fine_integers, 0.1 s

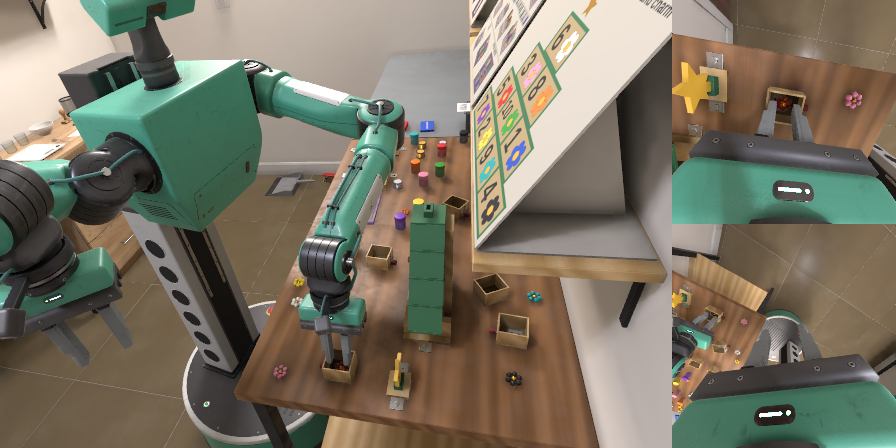R 333 -483 317, 0 0 -100, -65 -76 0, 41. L 501 -238 44, 5 -21 -98, -99 -17 -2, 23. Base. Camera 781 -629 697, -41 69 -59, 90 41 -14
33261,-48278,31724,29488,-10835,-2,4051,50080,-23779,4386,22934,-19430,2620,2277,0,0,0

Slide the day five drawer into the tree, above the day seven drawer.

33268,-48284,31719,29489,-10836,-4,4051,49998,-23914,6211,23698,-18401,2934,6277,6,1,1
